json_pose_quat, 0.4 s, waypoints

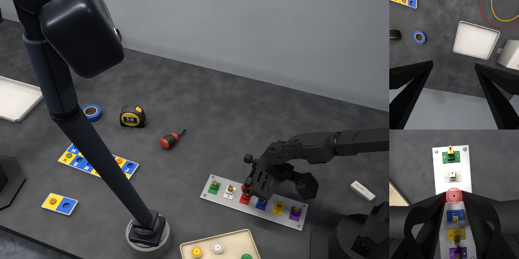R 162 -208 856, 9 40 -91, 98 -19 2, 25. L 397 469 1094, -3 0 -100, 0 100 0, 66. Camera -452 -210 1686, 68 15 -72, 21 -98 0
{"right": {"position": [0.162, -0.208, 0.856], "rotation": [0.128, -0.752, -0.625, -0.167], "gripper": 0.025}, "left": {"position": [0.397, 0.469, 1.094], "rotation": [0.015, 0.001, -1.000, 0.000], "gripper": 0.066}}

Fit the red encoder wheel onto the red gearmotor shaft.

{"right": {"position": [0.161, -0.210, 0.855], "rotation": [0.126, -0.755, -0.621, -0.168], "gripper": 0.020}, "left": {"position": [0.397, 0.470, 1.094], "rotation": [0.015, 0.001, -1.000, -0.002]}}
